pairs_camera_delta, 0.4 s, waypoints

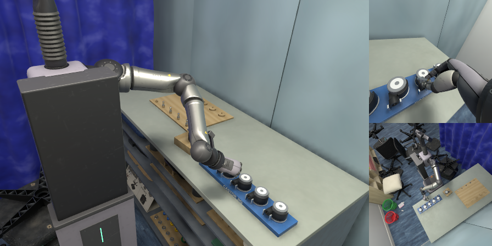R 180 172 1003, 18 40 90, 93 21 -29, 1, tips 13 29 105, 13 48 106, 5 37 56, -9 35 50. Base. Camera 763, 4 -86 -51

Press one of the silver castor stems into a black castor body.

position x=+46 y=+54 z=-85 rotation rx=+7.2 ry=+18.8 rz=+5.5 grip=-1 thumb thumb_x=+1 thumb_y=+8 thumb_z=-2 index index_x=+1 index_y=-8 index_z=-3 middle middle_x=+0 middle_y=+0 middle_z=-1 ring ring_x=+0 ring_y=+1 ring_z=-2 | base forward=+0 left=+0 turn_left=+0.0
